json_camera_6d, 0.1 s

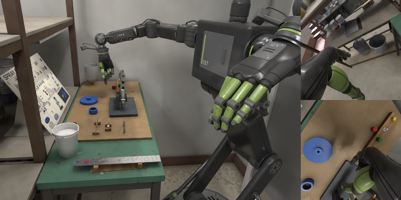R -254 -112 1230, 15 93 -34, -1 34 94, 34, tips 15 13 124, 15 80 125, 7 43 74, -10 40 65, -21 39 59. L 169 28 410, -4 92 40, 92 -12 37, 96, tips 15 12 123, 21 -106 124, 4 -106 125, -13 -107 122, -28 -104 102. Base. Camera 534, 4 -92 -40
{"right": {"position": [-0.254, -0.112, 1.230], "rotation": [-0.988, 0.142, -0.058, -0.007, 0.341, 0.940], "gripper": 0.034, "thumb": [0.015, 0.013, 0.124], "index": [0.015, 0.080, 0.125], "middle": [0.007, 0.043, 0.074], "ring": [-0.010, 0.040, 0.065], "little": [-0.021, 0.039, 0.059]}, "left": {"position": [0.169, 0.028, 0.410], "rotation": [-0.386, -0.384, 0.839, 0.922, -0.118, 0.370], "gripper": 0.096, "thumb": [0.015, 0.012, 0.123], "index": [0.021, -0.106, 0.124], "middle": [0.004, -0.106, 0.125], "ring": [-0.013, -0.107, 0.122], "little": [-0.028, -0.104, 0.102]}, "base": [0.000, 0.000, 0.000]}

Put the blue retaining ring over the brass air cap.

{"right": {"position": [-0.274, -0.082, 1.180], "rotation": [-0.992, 0.095, -0.085, -0.074, 0.109, 0.991], "gripper": 0.034, "thumb": [0.015, 0.012, 0.124], "index": [0.015, 0.081, 0.125], "middle": [0.007, 0.043, 0.075], "ring": [-0.010, 0.040, 0.065], "little": [-0.021, 0.039, 0.060]}, "left": {"position": [0.169, 0.028, 0.410], "rotation": [-0.386, -0.385, 0.839, 0.922, -0.118, 0.370], "gripper": 0.096, "thumb": [0.015, 0.012, 0.123], "index": [0.021, -0.106, 0.124], "middle": [0.004, -0.106, 0.125], "ring": [-0.013, -0.107, 0.122], "little": [-0.028, -0.104, 0.102]}, "base": [0.000, 0.000, 0.000]}
